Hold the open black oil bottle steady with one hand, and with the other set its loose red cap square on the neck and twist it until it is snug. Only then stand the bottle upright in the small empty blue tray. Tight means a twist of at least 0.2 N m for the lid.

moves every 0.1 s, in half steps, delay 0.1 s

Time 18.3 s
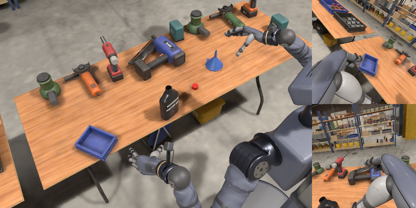C551 R579703501420560492469472591096t515488623i521606624m504606625r487607622l472604602e682739493 L481728381494554584599496510096t515512623i521394624m504394625r487393622l472396602e535771311

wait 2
Ri501500500r500489501l500498501
Ri502500500m501500500r500458494l502476507
Rm502500500r502436467l506446496
Rm502500500r503447447l507438468
Ri501500500r502475452l504460454
Rl502486464
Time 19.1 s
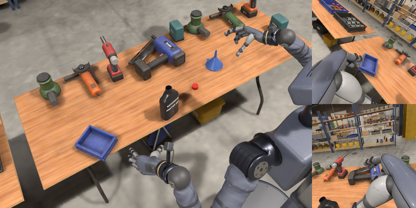C551 R579703501420560492469472591096t515488623i523606624m506606625r490540582l478542588e682739493 L481728381494554584599496510096t515512623i521394624m504394625r487393622l472396602e535771311

Rr500500493
Rr500500498l501500497
Rl501500498
R497500495498498501500r500500499l501500498
R491498487493494504500
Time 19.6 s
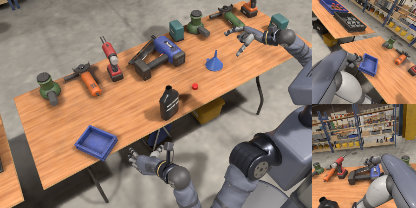C551 R579703501420559491469472591096t515488623i524605624m506606625r490540567l479538562e682739493 L481728381494554584599496510096t515512623i521394624m504394625r487393622l472396602e535771311

R484498481486490507500l500500498e498500501
R480496474481486509500e498498501
R478492465476482514500e498502499
R476488458469480516500l500501499e494504500
R475484454462476517500e492504500
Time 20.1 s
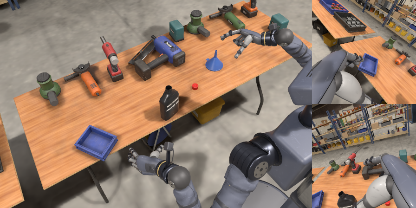C551 R573701492417547469458487590096t515488623i524605624m506606625r490540566l479538560e681739493 L481728381494554584599496510096t515512623i521394624m504394625r487393622l472396602e535771311

R474478450456474519500e492504500
R477470446449472522500e492504500
R481460445440472523500e489506501
R484450450434470524500e487506501
R489442458427468524500e485506500
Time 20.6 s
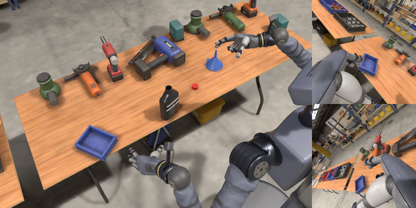C551 R568690477425505434436519574096t515488623i524605624m506606625r490540566l478539560e678740493 L481728381494554584599496510096t515512623i521394624m504394625r487393622l472396602e535771311

R496432470421468524500e485506500
R500426484413470522500e485506500
R504422501407470523500e486508498
R506424522401468521500e484506498
R505430543398468518500e484506500
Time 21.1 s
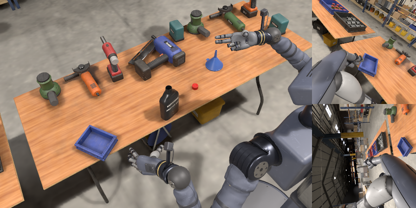C551 R569668475451435442414545523096t515488623i524605624m506606625r490540566l478539560e674741493 L481728381494554584599496510096t515512623i521394624m504394625r487393622l472396602e535771312

R503438565394470515500e482506499
R500450587391472514500e482506499
R494470602387472513500e482504499
R487492612385474511500
R480516621386476509500
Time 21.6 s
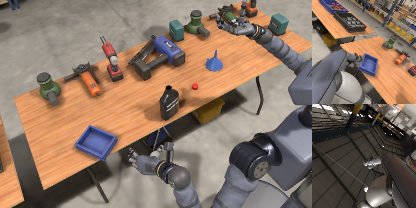C551 R568656502468408520411522460096t515488623i524605624m506606625r490540566l478539560e669742493 L481728381494554584599496510096t515512623i521394624m504394625r487393622l472396602e535771312

R474540619386478507500
R470564614385480505500e483496502
R466582603387484503500e483498502
R465600586390486500500e483496502
R465612567395490497500e487496501
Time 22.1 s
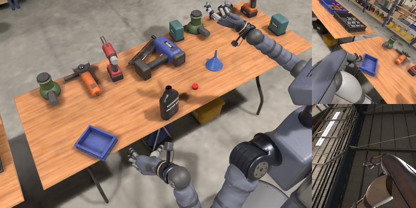C551 R559677533461468586420465451096t515488623i524605624m506606625r490540566l478539560e664742493 L481728381494554584599496510096t515512623i521394624m504394625r487393622l472396602e535771311

R468618549400492496500e487494501
R471620530404494495500e487496501
R476616512411498493500e487492503
R480610497418500490500
R487600486426500489500
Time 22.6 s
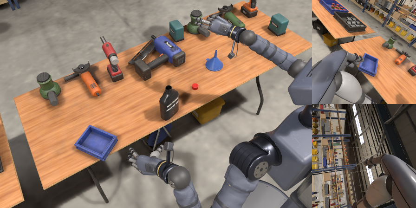C551 R552711540458546578419442490096t515488623i524605624m506606625r490540566l478539560e661741493 L481728381494554584599496510096t515512623i521394624m504394625r487393622l472396602e535771311

R492590477433500488500e491494502
R495578472439500488500e493490502
R499566473447502488500e493492502
R499552471457502491500e494496500
R501542473465502491500e494498500
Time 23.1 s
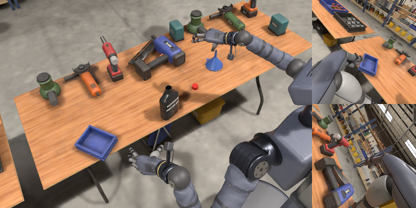C551 R551733532466583543413454520096t515488623i524605624m506606625r490540566l478539560e659740494 L481728381494554584599496510096t515512623i521394624m504394625r487393622l472396602e535771311

R502532478473500493500e496498501
R502522484481500495500
R502510492488500497500
R501504496494500498500
hold
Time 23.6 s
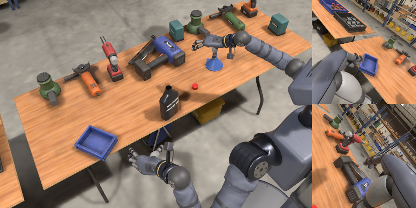C551 R551739528469591529412462527096t515488623i524605624m506606625r490540566l478539560e658740494 L481728381494554584599496510096t515512623i521394624m504394625r487393622l472396602e535771311

R500500500
hold
Rt500502501i500496501m500498500 L499500502t500498501i500502501m500502500r500503500l500502501
R497514503499500498500t500510501i500486501m500489500 L490512520502508501500t500493502i500503501r500504500
R494532507493500494500t500511501i500486501m500488500 L476528543504516501500t500499500i500501500r500502500l500501500
R489550510490500489500t500514501i500488500m500488500 L465544563504524501500t500499500i500501500m500502500r500501500l500501500
R486556513490500489500t500512500i500497500m500488500 L458550574504528501500l500501501
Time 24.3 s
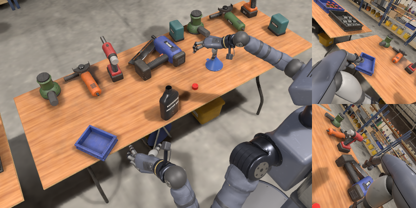C551 R551743528472592526411465528081t515498624i524592626m506596625r490540566l478539560e656741493 L478732387501553585600496502096t515508624i521397625m504396625r488396622l472398603e535772314

R486560513489500489500t500506500i500496500m500495500 L458552580505528503500l500500501
R488564513487500488500t500505500i500496500m500495500 L461552583505528503500
R488564513489500487500t500506500i500497500m500498500r500500499l500500499 L471552585506528502500
R486564513489500487500t500501500 L480550590506526502500
R487566511489500489500t500507500i500497500m500496500 L494548592505524503500
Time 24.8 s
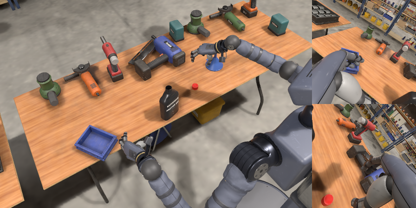C551 R547760531483597516407479531063t515509625i524586626m506587625r490540566l478539560e649742491 L469746410523549584597498475096t515509624i521397625m504397625r488397622l472399604e528773322

R489566511489500489500t500499500i500499500m500499500l501500500 L506544593505524503500
R491566512489500489500r500500501 L518540594506522502500
R491564510490500489500 L527536592504520501500
R492564508492500490500t500498500 L532534591504520501500
R492560506492500492500 L535534592504520501500
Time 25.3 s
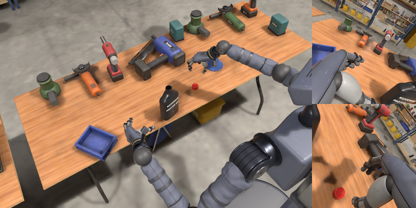C551 R545778534494600506406493532061t515509625i524585626m506585625r490540566l479539559e640743488 L473757434539546579589501455096t515509624i521397625m504397625r488397622l472399604e522775333

R495554505493500494500 L535534592504518501500
R497548503495502495500 L535534592503518503500
R499542502497502495500 L535532588503518503500
R499534502499500498500 L532530581504516501500
R500520500 L528524567504514501500
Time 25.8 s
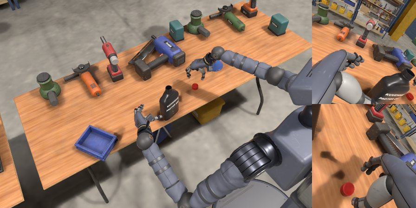C551 R544792535500600501406499533062t515508625i524585626m506585625r490540566l479539559e634745485 L483766458552545573580504440096t515509624i521397625m504397625r488397622l472399604e520778350

R500508500 L523518554502512501500
R500500500500500500500 L514510533
L505504512
hold
hold
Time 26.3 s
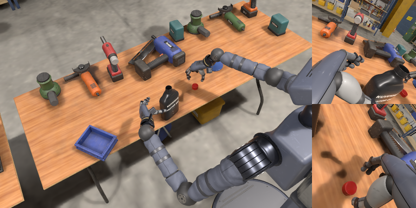C551 R544794535500600500406500533062t515508625i524585626m506585625r490540566l479539559e633745484 L487770468557544569575505435096t515509624i521397625m504397625r488397622l472399604e520778356

hold
hold
R502520501 L516514519
R502538501 L533530538
R500546500 L543538549500502500500
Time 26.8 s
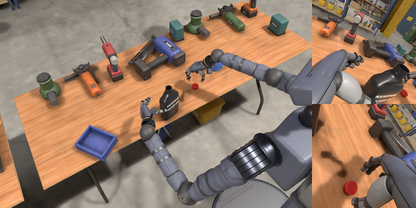C551 R544798535500600500406500533062t515508625i524585626m506585625r490540566l479539559e632746484 L490773472557544569576505435096t515509624i521397625m504397625r488397622l472399604e522780358

R499540502 L542538551t500495501i500506501m500504500r500504500l500502501
R502534501 L536532543m500505500r500505500
R500526500t500502500i500498500m500498500 L531526533t500493500i500506500m500505500r500505500l500504502
R500522500t500506500m500497500r500501499 L522520525t500497500i500502500m500501500r500505500
R500518500t500503500i500497500r500501500 L518516519t500495501i500502500m500501500r500505500l500503501
